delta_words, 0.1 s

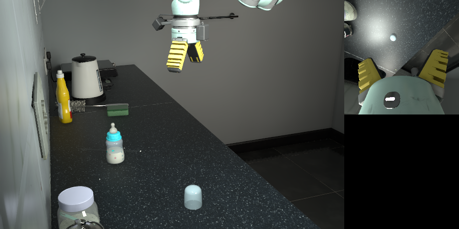R 31 199 932, 0 100 0, 46 0 89, 87. Camera 552, -1 33 94, 100 3 0

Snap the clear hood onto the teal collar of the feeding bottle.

R close 17
